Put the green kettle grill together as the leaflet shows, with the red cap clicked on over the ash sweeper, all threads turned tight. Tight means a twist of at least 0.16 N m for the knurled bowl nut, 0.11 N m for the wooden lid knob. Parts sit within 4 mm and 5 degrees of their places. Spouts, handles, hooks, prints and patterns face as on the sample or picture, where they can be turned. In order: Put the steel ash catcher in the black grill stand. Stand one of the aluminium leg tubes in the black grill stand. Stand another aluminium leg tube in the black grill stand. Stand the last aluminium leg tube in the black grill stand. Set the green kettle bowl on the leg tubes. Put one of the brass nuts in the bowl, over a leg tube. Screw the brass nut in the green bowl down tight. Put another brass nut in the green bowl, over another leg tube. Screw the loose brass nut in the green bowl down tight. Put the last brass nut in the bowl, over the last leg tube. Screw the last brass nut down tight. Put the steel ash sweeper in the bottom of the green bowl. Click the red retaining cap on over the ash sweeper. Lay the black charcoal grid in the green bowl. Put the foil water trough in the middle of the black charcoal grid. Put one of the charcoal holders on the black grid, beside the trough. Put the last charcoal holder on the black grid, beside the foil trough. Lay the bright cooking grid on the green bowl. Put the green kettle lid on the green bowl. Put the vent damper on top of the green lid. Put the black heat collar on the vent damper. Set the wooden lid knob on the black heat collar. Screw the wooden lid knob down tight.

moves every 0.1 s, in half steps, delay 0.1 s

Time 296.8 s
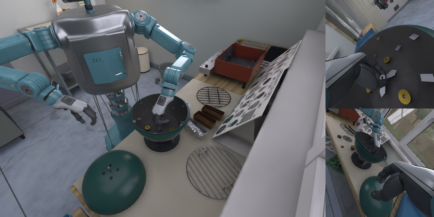C542 R416619369510599498598490481033t515523624i523571625m507571625e319559390 L490642386501600500551500586011t515468624i524442625m506441625e527599473

L500514500
L500512500
L500508500t501493499i499504499m500503499
Lt500498500i500501500m500501500
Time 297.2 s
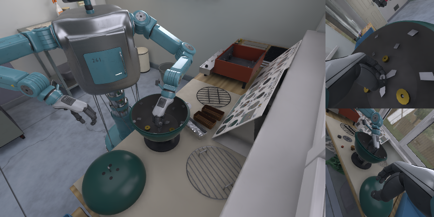C542 R416619369510599498598490481033t515523624i523571625m507571625e319559390 L490645386501600500551500586011t515468624i524442625m506441625e527600473

Lt500501500i500499500m500499500
Li500499500m500499500
Lt500502500i500498500m500498500
Lt500502500i500498500m500497500
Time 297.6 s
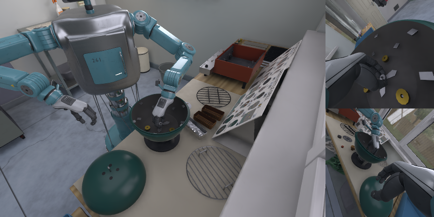C542 R416619369510599498598490481033t515523624i523571625m507571625e319559390 L490645386501600500551500586015t515470624i524441625m506440625e527600473

Lt500506500i500492500m500492500
Lt500507500i500490500m500491500
Lt500504500
Lt500502500
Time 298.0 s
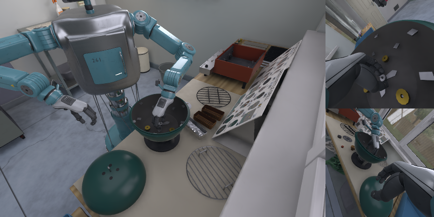C542 R416619369510599498598490481033t515523624i523571625m507571625e319559390 L490645386501600500551500586030t515476624i524431625m506431625e527600473

hold
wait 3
L500492502
L501482504
L500460510
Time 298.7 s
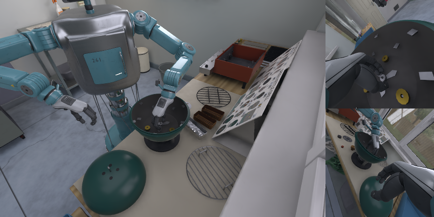C542 R416619369510599498598490481033t515523624i523571625m507571625e319559390 L490644386501600500551500586032t515477624i524430625m506430625e527599474

L499442523
L499426541500502500500
L501420559502504502500
L503422575502504502500e534454552
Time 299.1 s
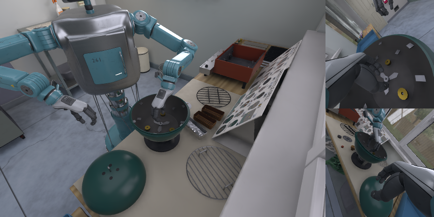C542 R416619369510599498598490481033t515523624i523571625m507571625e319559390 L490633391501600499551500586032t515477624i524430625m506430625e530595477

L503428585502504500500
L503442594500506500500
L502458600500506502500
L504482606502506502500
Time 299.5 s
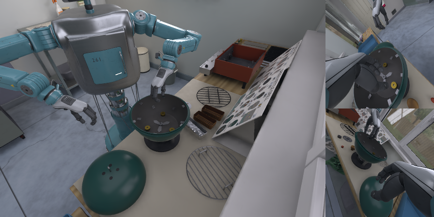C542 R416619369510599498598490481033t515523624i523571625m507571625e319559390 L491617411501600499555500584032t515477624i524430625m506430625e538584494

L504508606502506502500
L503538596502506502500
L502562582502506502500
L501582559502506500500
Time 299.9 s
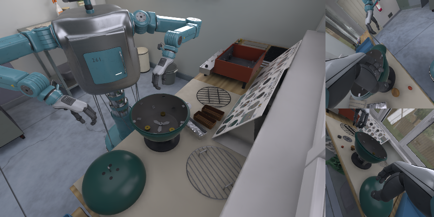C542 R416619369510599498598490481033t515523624i523571625m507571625e319559390 L492621431500600500558500582032t515477624i524430625m506430625e540573515

L501594539500504500500
L498598519500504500500
L499594504500504500500
L498584490500504500500
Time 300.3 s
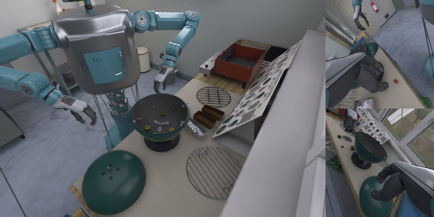C542 R416619369510599498598490481033t515523624i523571625m507571625e319559390 L492640438500600500561500579032t515477624i524430625m506430625e539575518

L498572484
L498552482
L499532488
L498516492
